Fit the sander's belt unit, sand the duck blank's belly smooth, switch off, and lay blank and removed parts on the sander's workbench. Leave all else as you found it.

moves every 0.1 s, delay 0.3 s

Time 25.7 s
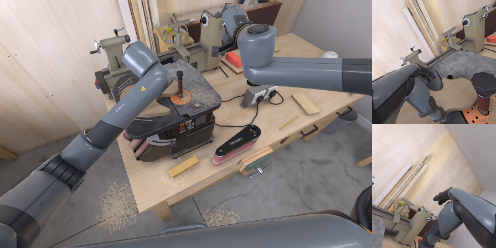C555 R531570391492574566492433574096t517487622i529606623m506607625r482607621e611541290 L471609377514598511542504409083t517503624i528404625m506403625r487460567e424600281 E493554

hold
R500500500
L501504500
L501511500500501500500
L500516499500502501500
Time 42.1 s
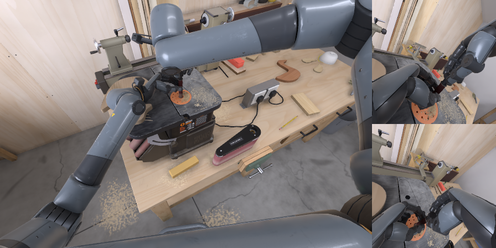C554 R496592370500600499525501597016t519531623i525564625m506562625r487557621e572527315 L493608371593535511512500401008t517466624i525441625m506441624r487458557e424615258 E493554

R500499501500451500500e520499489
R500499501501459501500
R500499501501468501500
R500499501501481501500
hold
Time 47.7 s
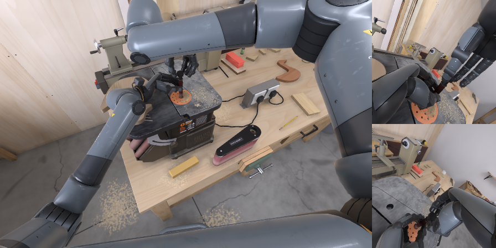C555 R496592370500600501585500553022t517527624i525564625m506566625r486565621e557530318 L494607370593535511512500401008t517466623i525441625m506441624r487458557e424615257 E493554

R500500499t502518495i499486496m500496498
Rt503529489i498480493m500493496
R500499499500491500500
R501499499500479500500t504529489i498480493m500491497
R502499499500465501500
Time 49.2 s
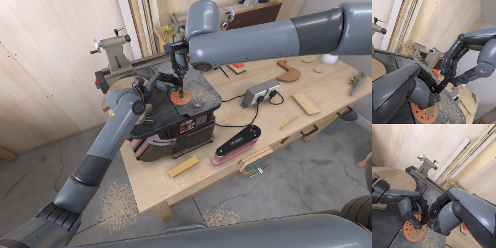C555 R496592370500600500450500587015t516531623i525562625m506563625r487556621e587528308 L494607370593535511512500401008t517466623i525441625m506441625r487458557e424615257 E493554

R503499502500461500500e495519508
R503499502500459500500
R503499502499457500500
R503499502499452500500
R502499502500448500500e455519520
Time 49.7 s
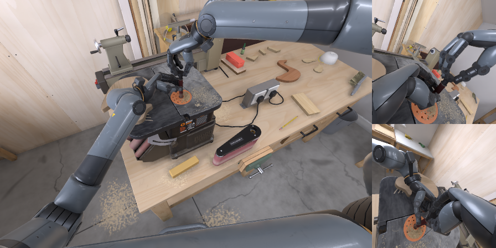C554 R496592370500600501404500528015t516531623i525563625m506563625r487556621e589531308 L494607370593535511512500401008t517465623i525441625m506441625r487458557e424615258 E493554

R502499502500446500500
R501499502500448500500
R501499502500456500500t506536482i498473488m500487494e439499508
R500499501500467500500
R500499500500482499500 L501499499
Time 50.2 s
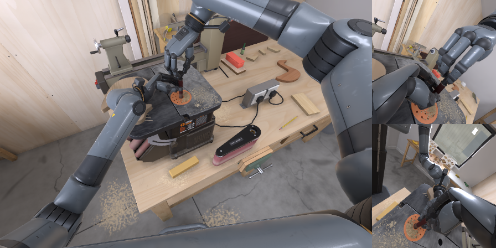C555 R496592371500600500420500440015t517531623i525563625m506563625r487556621e570543317 L494608370593535511512500401008t517465623i525441625m506441625r487458557e424615257 E493554

hold
R500499500501499500500
hold
hold
Rt504528489i498480492m500490496
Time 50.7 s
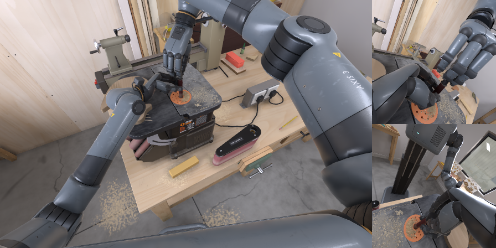C555 R496591371500600499450499413015t516531623i525563625m506563625r487556621e550542319 L493607370593535511512500401008t517465623i525441625m506441625r487458557e424615257 E493554

Rt501510497i499493498m500496499
Rt500499500i500501500m500501500r500501500
Rt500499500i500501500m500501500r500502500
Rt500499500i500501500m500502500r500503500
R501499500t500498500i500501500m500502500r500503500
Rt500495499i501505499m500506499r499507500
Rt500491500i501509499m500510499r499509499
Rt500493500i501509498r499510500
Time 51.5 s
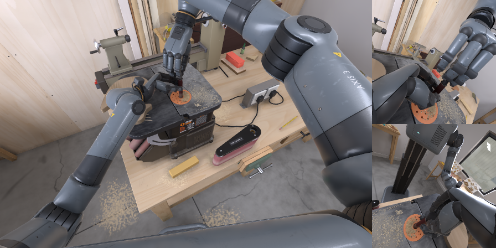C555 R496591371500600500450500413020t517529623i525566626m506565625r486558621e550542319 L493607370593535511512500401008t517465623i525441625m506441625r487458557e424615257 E493554

Ri500504499m500503500r499509500
Ri500499500m500499500
hold
hold
Rm500499500
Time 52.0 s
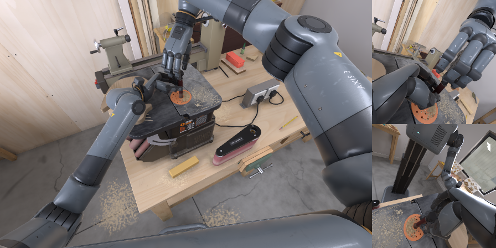C555 R496591371500600500450500413037t516521623i526575624m506575624r485569621e550542319 L493607370593535511512500401008t517465623i525441625m506441625r487458557e424615257 E493554

R501499499500502500500 L501500499
R501499499500512500500
R501500499500525500500
R502500499500539500500
R502499499500549500500e561493489
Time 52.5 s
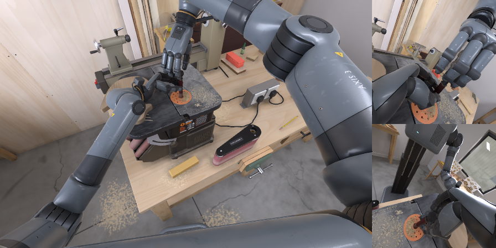C555 R496591371500600500447500415036t516520623i526572625m506573624r485572621e551542319 L494607370593535511512500401008t517465623i525441625m506441625r487458557e424615257 E493554

R502499498499553500500
R500500498499553501500
R500500498500550501500e539479481 Lt506463480i498522490m500518491
R500499498501546501500e526468482
R499499498501542501500
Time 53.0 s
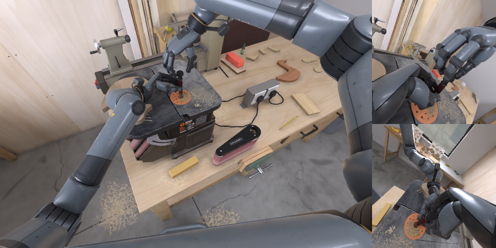C555 R497591371502600500402501480036t516520623i526572625m506573624r485572621e576540315 L493608370593535511512500401008t517465623i525441625m506441625r487458557e423615257 E493554

R499500499500540501500
R499500499500539501500
R499500498501541501500e505503498
R499500498501544500500e501519505
R500500500501548500500
